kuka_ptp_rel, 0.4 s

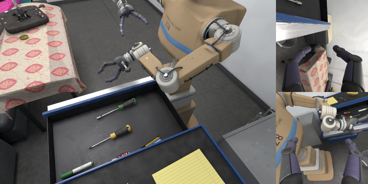R joints 136 59 -137 130 -5 33 -163, 295 -103 281, -8 89 -44, 96 -6 -29, 126, tips 0 -74 146, 0 74 147. L joints 65 8 -83 98 -29 -96 -71, 532 52 134, 92 10 -39, 39 -5 92, 59, tips 0 38 146, 0 -37 147. Torso joints 503. Camera 589 681 727, -24 -59 -77, -93 38 0

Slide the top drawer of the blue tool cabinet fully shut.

R: PTP_REL {A1 -0.03, A2 -0.10, A3 0.05, A4 0.00, A5 0.04, A6 -0.08, A7 0.07}
L: PTP_REL {A1 -2.75, A2 -10.62, A3 -6.20, A4 -18.87, A5 5.47, A6 -6.70, A7 7.83}
L: GRIP(59.2)
